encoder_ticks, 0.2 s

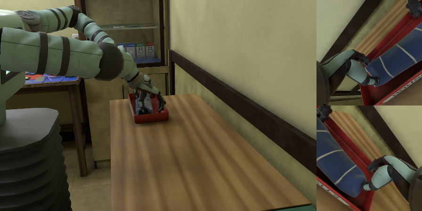R joints 90 3 -83 71 70 -93 120, 503 158 835, 0 0 -100, 100 4 0, 42, tips 12 12 105, 18 67 105, 4 67 105. L joints 77 87 -95 116 51 -47 92, 495 345 835, 0 0 -100, -100 -4 0, 42, tips 13 -12 104, 17 -67 105, 3 -66 105. Torso joints 217. Base. Camera 389 -828 1191, 13 94 -32, 99 -15 -3
3073,2086,1103,2856,2844,995,3413,42,12,12,105,18,67,105,4,67,105,2924,3043,962,3370,2626,1514,3094,42,13,-12,104,17,-67,105,3,-66,105,217,0,0,2048

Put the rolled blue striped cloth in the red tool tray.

3105,2103,1115,2886,2885,964,3427,42,12,12,104,18,66,106,3,67,105,2959,3074,965,3396,2685,1497,3060,42,13,-12,104,18,-67,105,3,-66,105,216,0,0,2048
